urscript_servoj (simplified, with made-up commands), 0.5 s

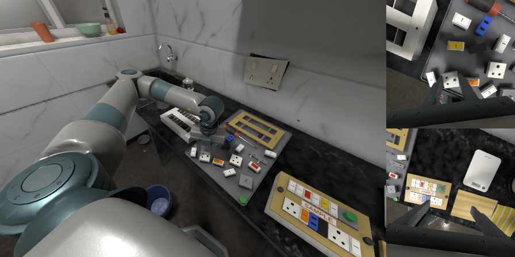R joints 104 70 -75 123 -70 110 -122, 440 -383 1090, 0 0 -100, 0 -100 0, 128. L joints 85 45 -91 134 -96 89 -70, 435 182 878, 0 0 -100, 35 -94 0, 46. Torso joints 660. Base. Camera 123 44 1388, 59 39 -71, 55 -84 0
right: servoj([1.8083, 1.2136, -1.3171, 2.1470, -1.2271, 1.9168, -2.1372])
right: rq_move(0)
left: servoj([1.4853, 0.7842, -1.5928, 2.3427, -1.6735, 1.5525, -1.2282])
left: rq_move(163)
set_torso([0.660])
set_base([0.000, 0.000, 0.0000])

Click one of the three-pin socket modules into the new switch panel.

left: servoj([1.5438, 0.7861, -1.5504, 2.3444, -1.5835, 1.5850, -1.2300])
left: rq_move(184)
set_base([0.000, 0.000, -0.0002])
